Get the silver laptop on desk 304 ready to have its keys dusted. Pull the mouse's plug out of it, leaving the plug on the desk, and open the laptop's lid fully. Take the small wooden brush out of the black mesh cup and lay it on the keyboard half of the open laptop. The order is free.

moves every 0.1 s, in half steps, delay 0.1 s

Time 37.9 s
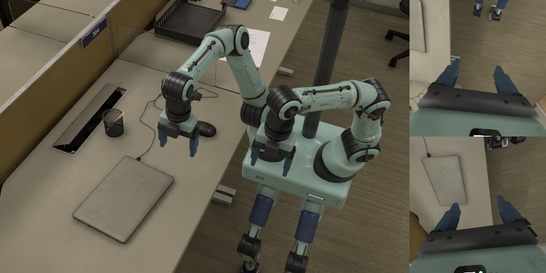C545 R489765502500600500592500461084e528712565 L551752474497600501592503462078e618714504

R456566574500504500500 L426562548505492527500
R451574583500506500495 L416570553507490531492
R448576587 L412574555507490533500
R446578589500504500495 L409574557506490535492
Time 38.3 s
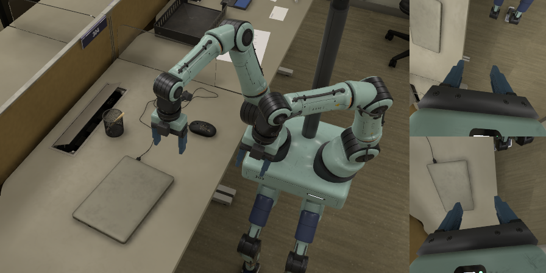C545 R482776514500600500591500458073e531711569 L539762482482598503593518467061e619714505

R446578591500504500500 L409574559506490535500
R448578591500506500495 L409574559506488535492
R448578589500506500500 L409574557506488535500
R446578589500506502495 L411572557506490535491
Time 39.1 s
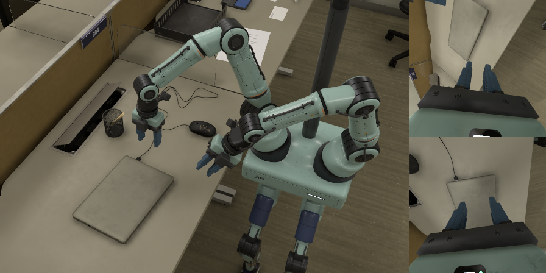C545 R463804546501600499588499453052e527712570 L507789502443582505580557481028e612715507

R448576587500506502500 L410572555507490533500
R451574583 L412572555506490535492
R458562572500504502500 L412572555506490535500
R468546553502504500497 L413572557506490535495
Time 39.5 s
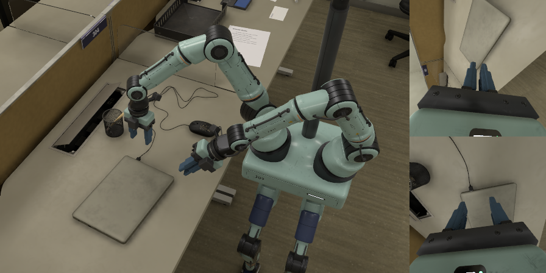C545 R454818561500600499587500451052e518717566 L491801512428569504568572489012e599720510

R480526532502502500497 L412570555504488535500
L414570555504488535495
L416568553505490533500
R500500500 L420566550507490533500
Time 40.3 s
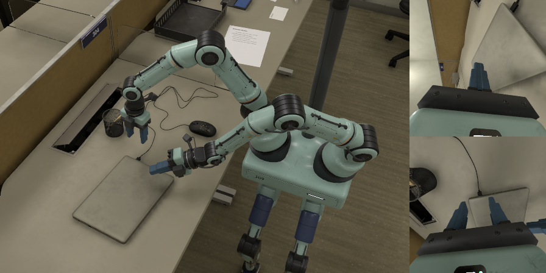C545 R451822567500600500586500450049e512720564 L464824530408539498539592501000e568746522

L496502502
hold
hold
R500522498500500500493 L496516500
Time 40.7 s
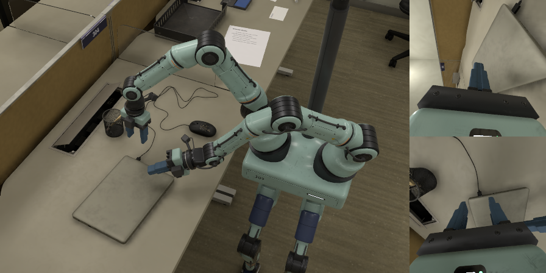C545 R451822567500600500586500450049e512720564 L463824530407538498538593501000e568747522

R500548496500500500487 L490534499
R501584494500498500500 L484556498e475546505
R501604492500496500500 L480566498
R501602494 L482570498
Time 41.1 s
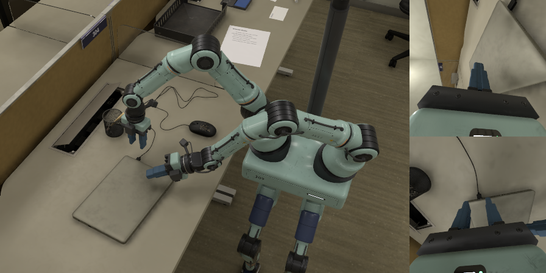C545 R451835566500600500587500451036e506725561 L461832530407538498538593501000e564754522

R501586494 L486564499
R502560498 L492552499
R502540500 L498542500
R500520500 L500532500
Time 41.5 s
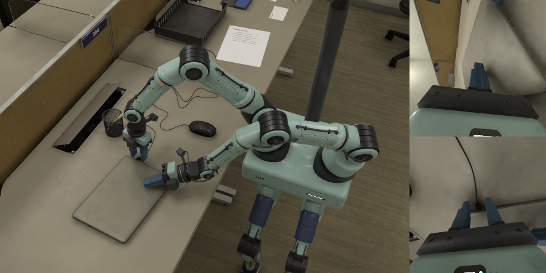C545 R451847565500600500587500451036e500731559 L459841530407538498538593501000e561761522

L500528500
L498526502
hold
R498502500500500500464
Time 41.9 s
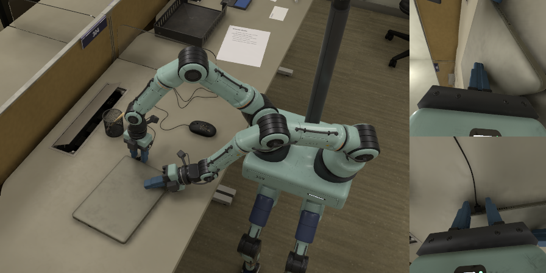C545 R451848565500600500587500451036e499732559 L459843529407536498536593501000e561764521

hold
hold
hold
hold
hold
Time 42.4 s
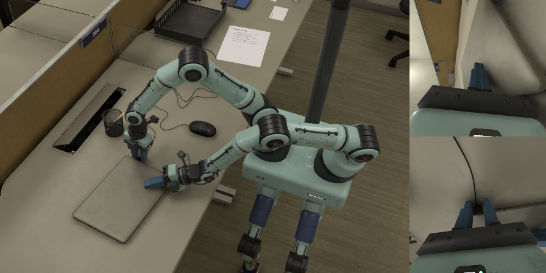C545 R451848565500600500587501451014e499732559 L459843529407536498536593501000e561764521

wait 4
R501502506
R507502513
R512502523
R517500532
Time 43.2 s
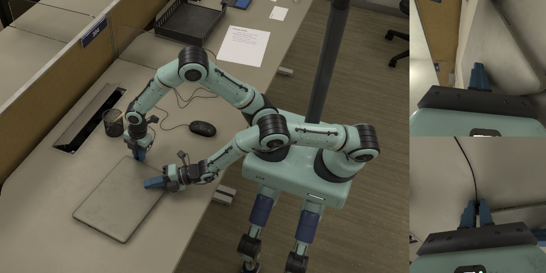C545 R451848565499600500587501451014e499732559 L459843529407536498536593501000e561764521

R520500538
R520500536 L498520502
R518502522 L504508502
R521504514 L510490501
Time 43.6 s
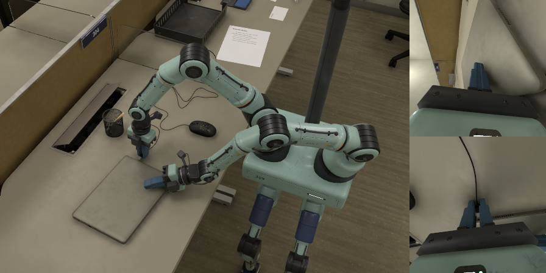C545 R454848571500600500587500451014e500731562 L459843529407536498536593501000e561764521

R523504511 L529464495499500494500e520446502
R525502509 L548442487499502492500e533418493
R517500506 L565432473497502488500e549404479
R508500503500500500514 L576444462496504481500e558406466
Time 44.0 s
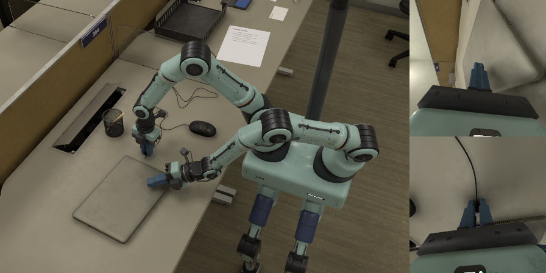C545 R459849573500600500587500451014e502729563 L465836528408539499539592500000e566752520

L586454453496506477500e565410459
L590456449496508477500
L592458448496508477500
L590462449496506477500
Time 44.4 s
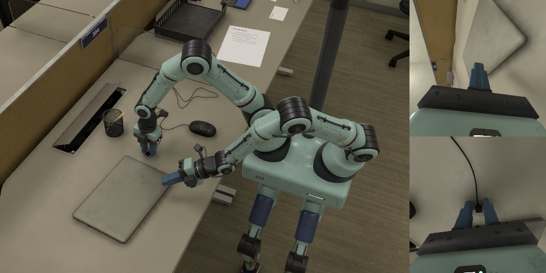C545 R459849574500600500587500451028e502729563 L478828521413549501549587497000e574740514

L574468462496506481500
L555476472498504486500
L530488483
hold
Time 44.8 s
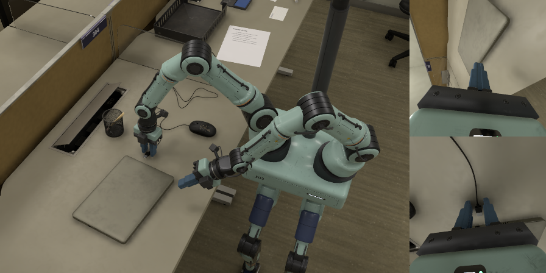C545 R459849574500600500587500451028e501729563 L491822514419558502558581493000e586730508

hold
hold
R502488500500498502500 L513494493498502496510
R502472496499496506500 L528486485499502494516
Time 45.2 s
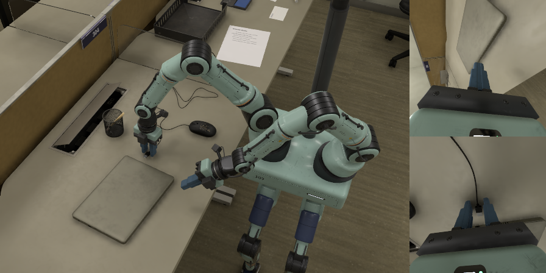C545 R459849574500600500587500451028e502729563 L493821513420560503560580493000e588729507

R504452484500492514500 L554474470497504490500
R508442467502490520500 L577466460498504486509
R510446443501486528500 L592458449498506482500
R510460427501484530500 L596456446498506480508
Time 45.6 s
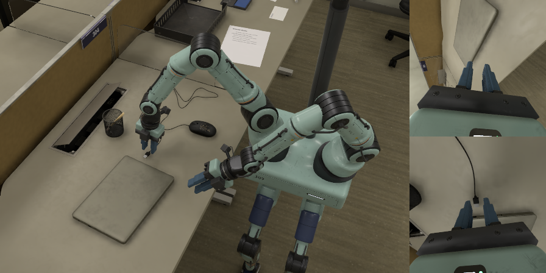C545 R460839569488599501589511457028e512720565 L505816506425566504566575490025e601722502

R508474426499484528500 L584462453498506484500
R505486438500488522500 L564470465497504488500
R503490450498490518500 L549478475497504490500
R503492454498492516500 L543480476497502490500
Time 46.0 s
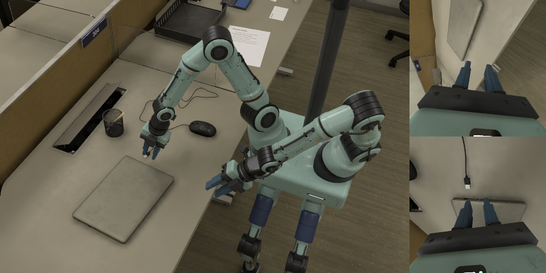C545 R461836558475597499590523464028e517717565 L517810499431572505571569487033e613719497

R505492456498492516503 L543480476499502490508
R504494458499492514500 L541482476499502492500
R504494460499492514500 L539482478499502492500
R504494462500492514500 L536482480499502492500
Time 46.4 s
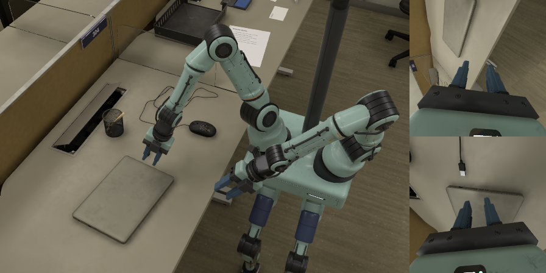C545 R462834550466594497589531468031e519716566 L524806495435576505575565485041e622717496

R502494462500492514500 L536482480499502492500
R502492462500494514500 L536484480499502494500
R503492450500492518506 L547478473499504492508
R505492434503488525500 L569468461498506486500
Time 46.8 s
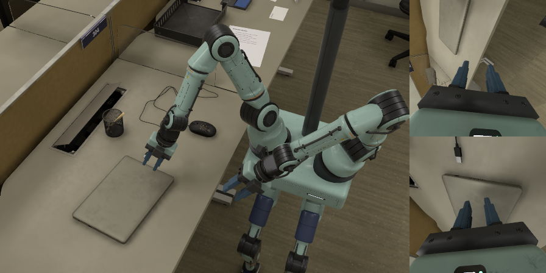C545 R463833543458591496588539473037e520715565 L531803491439579505577561483044e629716496

R507492414505484533505 L590458449498506482509
R508492404506482537500 L600452444496506479500
R509494400508480539506 L605450443496506479508
R508496402508480539500 L605450443496506479500
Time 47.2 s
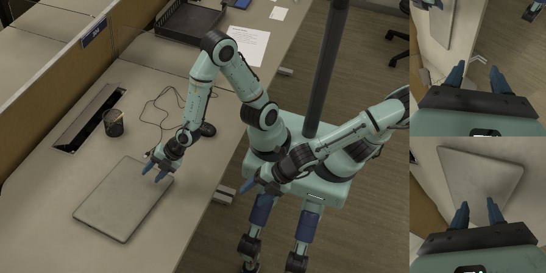C545 R464832526440579493579559484048e517718558 L549795481449586505583551479066e644714501

R510498405510480537500 L605450441496506479508
R512498407510482537500 L607450441496506477500
R513502417510482539500 L607450441496506477508
R513512435508480539500 L607450441496506477500
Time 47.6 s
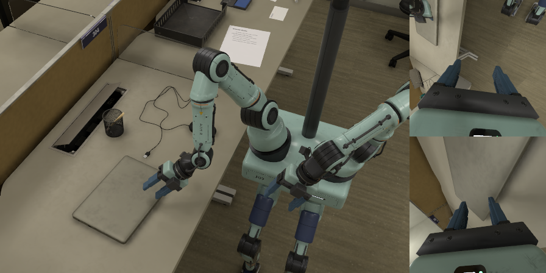C545 R466832510424564490564576497048e512725543 L568786471460592504588539474082e652712507

R515520453506480537503 L605448439498506480508
R515528469504480535500 L605448439496506479500
R516528482503484530500 L605450441496506479504
R513522489501486524500 L603452443496506479500
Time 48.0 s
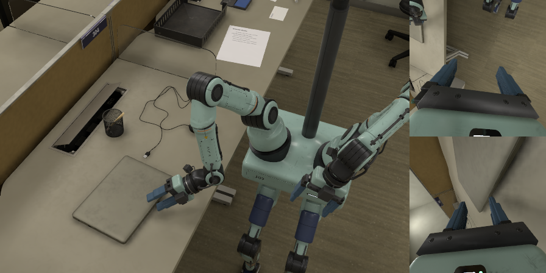C545 R468835503414548483548587506051e509733532 L584777461470595504591530471094e655712510

R509514495502492516500 L588458449498506482500
R504506498501496508500 L567468461498504486500
L543482476499502490500
L521492488
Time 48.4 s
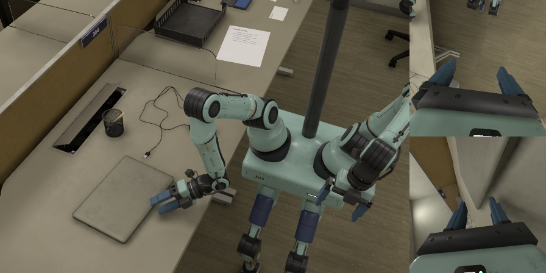C545 R470838502411540479539592509051e507741524 L599770453480598503592520467094e656712511

hold
hold
hold
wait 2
R498502500e517494488
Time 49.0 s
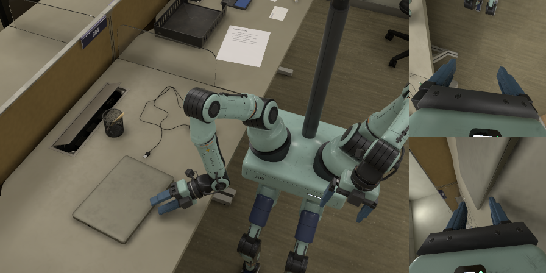C545 R470838502411540479539591509051e507741524 L601770452482598503593518467094e656712511

Re535490474
Re550488463
Re553490459
Re557492460
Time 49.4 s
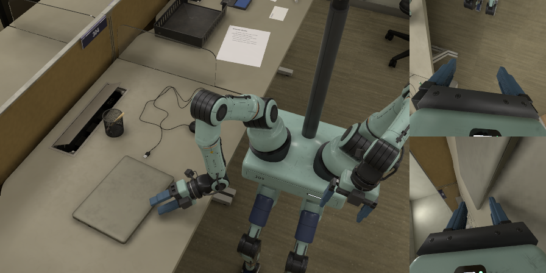C545 R470838502411541479539591509051e514740518 L601770452482598503593518467094e656712511

Re559494460
Re561498460
Re565500459
Re567504459
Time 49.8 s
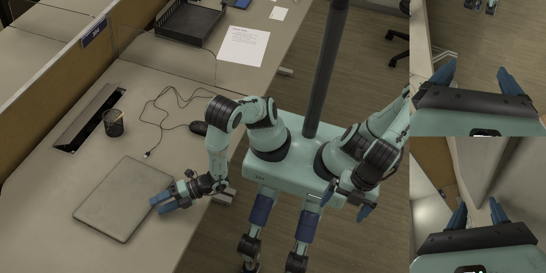C545 R470838502411541479540591509051e525739511 L601770452482598503593518467094e656712511

Re567510461
R491508505
R483516510e508522479
R476518514e489522489
